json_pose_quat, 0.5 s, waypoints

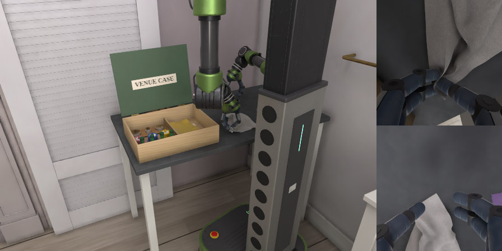R 421 -250 103, -1 0 -100, -34 -94 0, 40, tips 0 -29 145, 12 28 146, -12 28 146. L 235 -45 34, 1 0 -100, -79 -62 -1, 0, tips 0 5 141, 12 -7 144, -12 -6 144. Base. Camera -668 861 715, 72 -51 -46, -60 -80 -4
{"right": {"position": [0.421, -0.250, 0.103], "rotation": [0.000, 0.985, -0.174, -0.003], "gripper": 0.040, "thumb": [0.000, -0.029, 0.145], "index": [0.012, 0.028, 0.146], "middle": [-0.012, 0.028, 0.146]}, "left": {"position": [0.235, -0.045, 0.034], "rotation": [0.003, -0.899, 0.437, -0.001], "gripper": 0.000, "thumb": [0.000, 0.005, 0.141], "index": [0.012, -0.007, 0.144], "middle": [-0.012, -0.006, 0.144]}, "base": [0.000, 0.000, 0.000]}

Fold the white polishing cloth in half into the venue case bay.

{"right": {"position": [0.417, -0.245, 0.103], "rotation": [0.000, 0.987, -0.160, -0.003]}, "left": {"position": [0.235, -0.045, 0.038], "rotation": [0.002, -0.899, 0.438, -0.001], "gripper": 0.014, "thumb": [0.000, 0.022, 0.145], "index": [0.012, -0.022, 0.146], "middle": [-0.012, -0.022, 0.146]}}
